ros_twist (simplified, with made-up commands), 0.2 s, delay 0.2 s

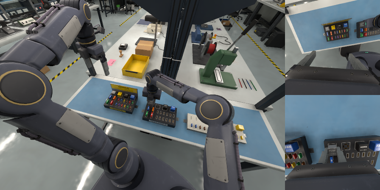R 444 222 63, 1 0 -100, 27 -96 0, 27. L 298 456 338, 0 0 -100, 0 -100 0, 110. Base. Camera 39 43 650, 56 34 -76, 52 -85 0

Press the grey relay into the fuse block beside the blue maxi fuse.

right_twist: {linear: {x: -0.001, y: 0.000, z: -0.036}, angular: {x: 0.00, y: 0.00, z: 0.00}}
right_gripper: {position: 0.000}
left_twist: {linear: {x: -0.002, y: -0.001, z: 0.001}, angular: {x: 0.00, y: 0.00, z: 0.00}}
left_gripper: {position: 0.110}
cmd_vel: {linear: {x: 0.000, y: 0.000}, angular: {z: 0.00}}
